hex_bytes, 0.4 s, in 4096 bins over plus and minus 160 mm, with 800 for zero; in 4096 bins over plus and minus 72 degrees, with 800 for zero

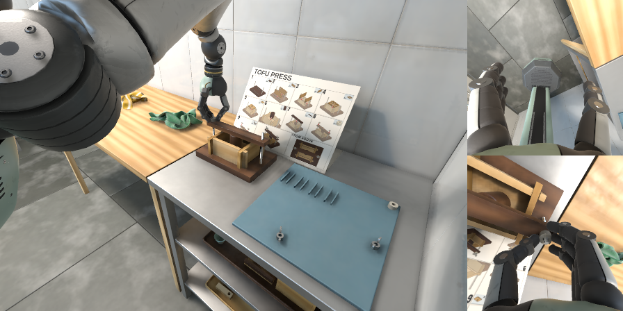R -72 342 773, -5 100 2, -99 -5 16, 17, tips 0 -18 145, 23 12 145, 0 17 147, -23 12 145. L -498 295 584, 0 100 0, 97 0 22, 126, tips 0 76 145, 23 -74 147, 0 -74 147, -23 -74 147. Base. Camera 483, 0 55 83, 100 0 0

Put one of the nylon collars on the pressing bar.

7FF7FE819800800800FD0800800800800800800800800800800800800800800800800800800000800800800800800800800800800800800800800800800
